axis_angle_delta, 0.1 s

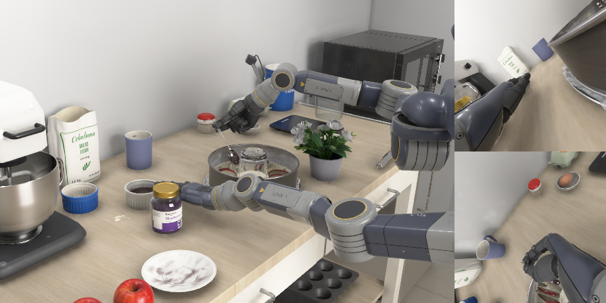R 474 -643 134, 84 25 -48, -8 -81 -58, 0, tips 15 39 124, 23 50 125, 7 52 125, -10 43 56, -22 42 51. L 580 -391 -17, 38 -29 -88, -65 59 -48, 29, tips 55 -104 74, 26 -141 100, 5 -154 101, -18 -145 97, -40 -123 85. Camera 640 869 660, -12 -92 -37, -99 12 2

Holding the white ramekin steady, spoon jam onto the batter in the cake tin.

right position: -0.8 0.3 -0.8; rotation: -0.52 0.11 -0.84 8.3; thumb: 0.2 1.4 -0.5; index: -0.1 -0.6 -0.2; middle: -0.1 -0.7 -0.3; ring: 0.0 0.0 0.0; little: 0.0 0.0 0.0
left position: -0.1 0.1 -0.3; rotation: 0.61 0.79 0.11 0.8; gripper: 2.6; thumb: 0.1 0.0 0.0; index: 0.0 -0.2 -0.3; middle: 0.0 0.5 0.5; ring: 0.0 0.2 0.2; little: 0.0 0.0 -0.1
